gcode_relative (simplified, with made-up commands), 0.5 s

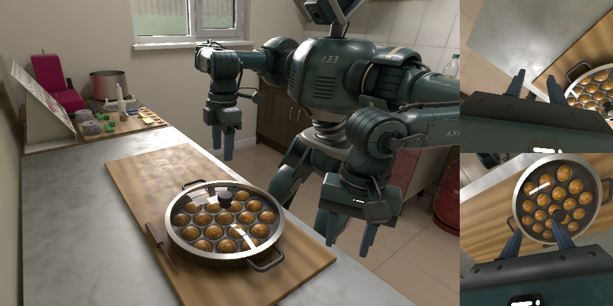R 483 48 205, 0 -1 -100, 17 99 -1, 60. L 453 398 158, -1 2 -100, 49 -87 -2, 44. Base. Camera 828 568 508, -52 -73 -45, -82 57 2

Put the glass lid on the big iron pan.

M2
